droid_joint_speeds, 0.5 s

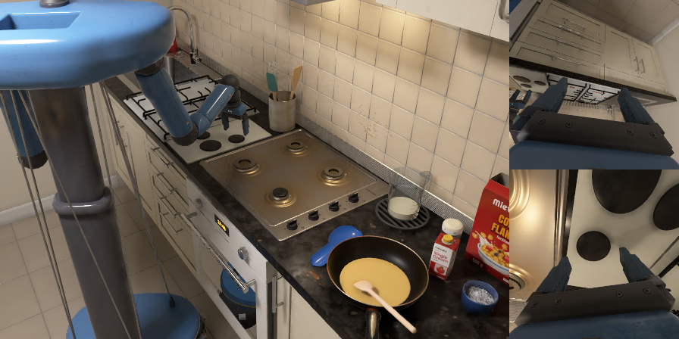R joints 33 17 93 0 -102 0, 487 -478 59, 11 -7 -99, 54 84 0, 89. L joints 20 2 132 36 -110 -48, 464 224 198, 45 -42 -79, 73 68 5, 94. Torso joints 789. Base. Camera -1376 -499 1066, 84 -2 -55, -4 -100 -2

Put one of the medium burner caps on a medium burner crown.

[0.00, 0.00, -0.09, 0.00, 0.09, 0.00, 0.05, 0.00, 0.00, 0.00, 0.00, 0.00, 0.00, 0.00, 0.000, 0.000, 0.000, 0.000]
